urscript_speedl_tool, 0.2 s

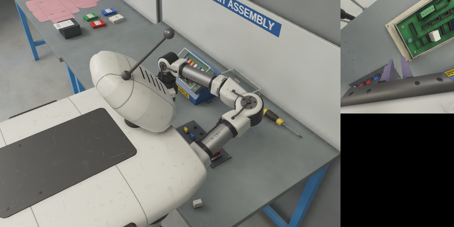R -38 943 1059, -10 99 -3, -28 0 96, 21. Base. Camera 1044, -1 68 74, 100 1 0

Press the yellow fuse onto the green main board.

speedl(in_tool([-0.124, -0.107, -0.004, -0.15, -0.15, 1.83]), a=5)
rq_move(207)
set_base([0.000, 0.000, 0.00])
